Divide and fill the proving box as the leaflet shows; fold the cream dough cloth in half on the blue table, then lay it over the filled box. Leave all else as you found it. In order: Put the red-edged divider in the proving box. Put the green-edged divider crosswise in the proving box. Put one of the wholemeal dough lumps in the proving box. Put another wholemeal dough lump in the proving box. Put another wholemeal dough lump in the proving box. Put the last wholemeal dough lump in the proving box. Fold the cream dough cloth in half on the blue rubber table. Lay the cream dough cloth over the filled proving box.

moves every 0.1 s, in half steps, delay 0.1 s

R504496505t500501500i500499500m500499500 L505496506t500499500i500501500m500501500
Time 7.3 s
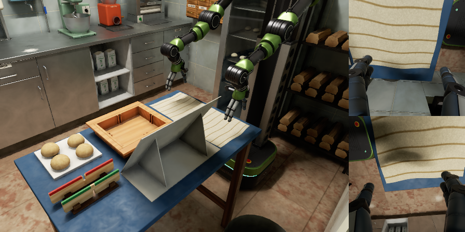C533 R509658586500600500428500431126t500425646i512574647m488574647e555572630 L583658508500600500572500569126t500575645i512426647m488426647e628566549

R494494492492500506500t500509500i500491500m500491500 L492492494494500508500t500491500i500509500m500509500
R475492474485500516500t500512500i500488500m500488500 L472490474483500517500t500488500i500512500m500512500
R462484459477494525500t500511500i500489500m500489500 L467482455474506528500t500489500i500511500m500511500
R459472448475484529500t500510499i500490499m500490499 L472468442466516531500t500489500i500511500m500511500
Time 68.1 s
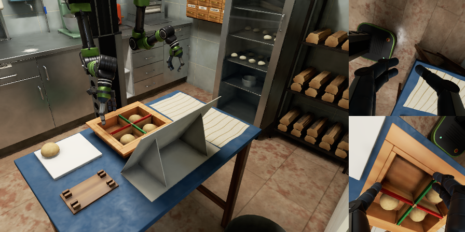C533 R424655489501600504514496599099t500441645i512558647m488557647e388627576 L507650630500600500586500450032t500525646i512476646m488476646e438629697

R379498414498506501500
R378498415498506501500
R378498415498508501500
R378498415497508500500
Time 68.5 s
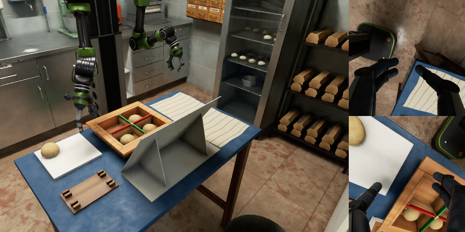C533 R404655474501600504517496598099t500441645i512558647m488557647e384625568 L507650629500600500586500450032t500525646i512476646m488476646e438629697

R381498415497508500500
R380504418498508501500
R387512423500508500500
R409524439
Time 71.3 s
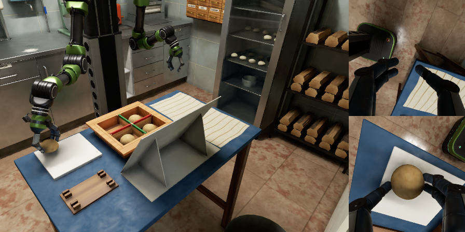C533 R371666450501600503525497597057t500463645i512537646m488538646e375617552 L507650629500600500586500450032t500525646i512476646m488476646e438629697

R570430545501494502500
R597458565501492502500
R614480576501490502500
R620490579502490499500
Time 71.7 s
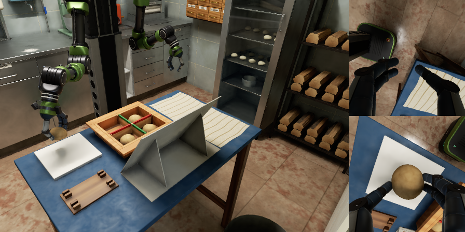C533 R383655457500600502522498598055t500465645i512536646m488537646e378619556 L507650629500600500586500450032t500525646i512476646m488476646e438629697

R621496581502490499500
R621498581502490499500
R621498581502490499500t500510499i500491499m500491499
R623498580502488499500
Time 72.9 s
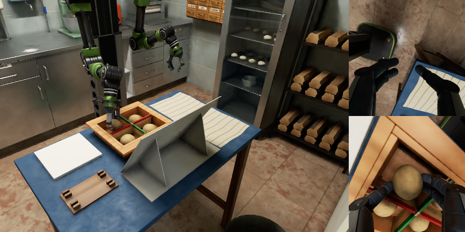C533 R432668489500600504508496600050t500467645i512534646m488535646e390627577 L507650630500600500586500450032t500525646i512476646m488476646e438629697

R497536503
hold
hold
hold
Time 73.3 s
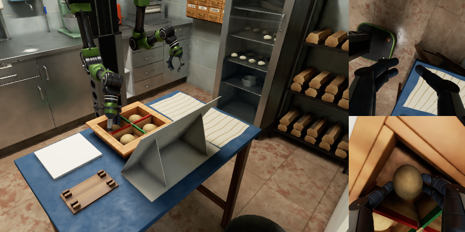C533 R432674489500600504507496600050t500467645i512534646m488534646e389627578 L507650630500600500586500450032t500525646i512476646m488476646e438629697

R498498501t500506498i500494499m500495499 L513492481t500504500i500496500m500496500
R500490500t500502500i500498500m500498500 L529486460500502500500t500513500i500488500m500488500
R500466500t500499500i500501500m500501500 L550488429t500520500i500480500m500480500
R503438500t500498500i500502500m500502500 L564494406500504500500t500524500i500476500m500476500
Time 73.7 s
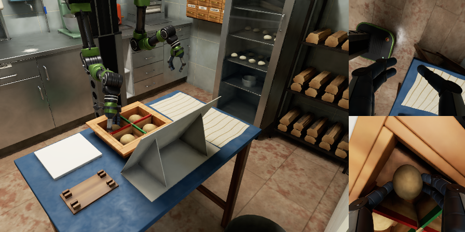C533 R432673489500600504507496600051t500466645i512534646m488535646e389627578 L510649626500600500586500449046t500532646i512469647m488469647e440630694

R512412505500496500500t500497500i500504500m500504500 L576500391
R529402512500492500500t500495500i500505500m500505500 L579504386500504500500
R565420524500484500500t500493500i500505500 L579506383
R599450536500478500500t500495500m500503500 L581506382499504498500
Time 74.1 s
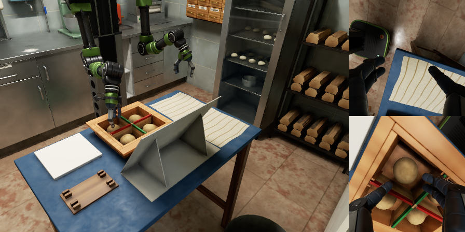C533 R435660489500600503505497600059t500462645i512539647m488539646e391627576 L522650607499600501585501447086t500552646i512449647m488449647e455632678

R624476544498472501500 L582506383
R637490547498468501500 L582506383499504498500
R641494548499468498500 L580506385
R641496548499468498500 L579506383497504500500
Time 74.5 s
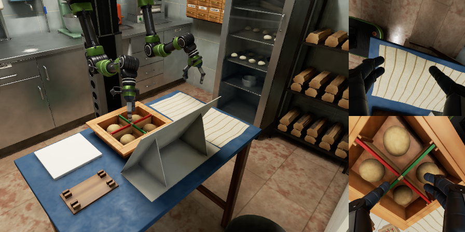C533 R455655496499600502489497599065t500458645i512541646m488541646e398625574 L536651588499600501584501446087t500553646i512449647m488449647e469628661

R639496550499468498500 L579506383
R639498550499468498500 L578510384499504498500
R641498548500468497500 L576526391499504498500
R641498548500468497500 L567546403
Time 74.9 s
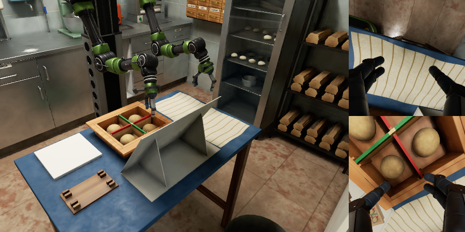C533 R479655504498600502471498596065t500458645i512541646m488541646e408621573 L549653568499600501583502444087t500553646i512449647m488449647e482620644

R641496548499468498500 L547560431
R638500548497468497500 L526562460
R634510549497468497500 L510546484
R623524545500470497500
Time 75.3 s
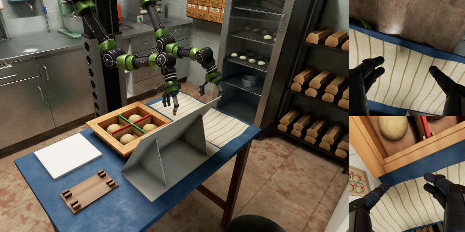C533 R503656511498600501453498588065t500458645i512541646m488541646e421614572 L557662556499600501582502443087t500553646i512449647m488449647e489612634

R592542535500478497500
R558552522500486497500 L497502503
R525542511
hold
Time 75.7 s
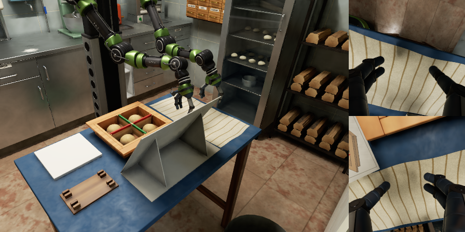C533 R518663517499600501443499582065t500458645i512541646m488541646e431606572 L558664556499600501582501443087t500553646i512449647m488449647e489612634

hold
hold
R498500501
hold
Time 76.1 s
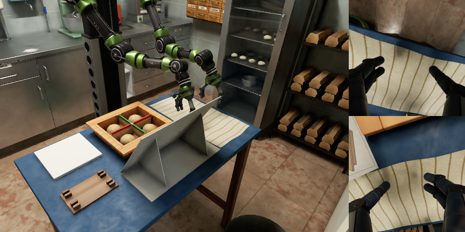C533 R519664517500600501442499582065t500458645i512541646m488541646e432606572 L557664556499600500582501443087t500553646i512449647m488449647e489612634

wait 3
R496498501
R494498500
hold
hold
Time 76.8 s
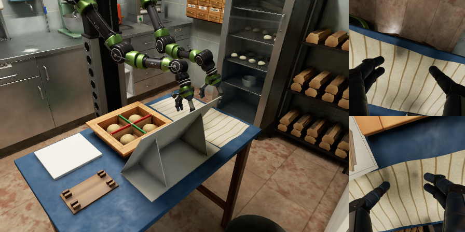C533 R519665517500600501442499582065t500458645i512541646m488541646e432606572 L557664556499600500582501443087t500553646i512449647m488449647e489612634

hold
R494524500500504500500t500496500i500504500m500504500 L499524496500504500500
R491548502498506501500t500488500i500511500m500511500 L501550492500508500500
R491566502t500489500m500511500 L499568493500508500500
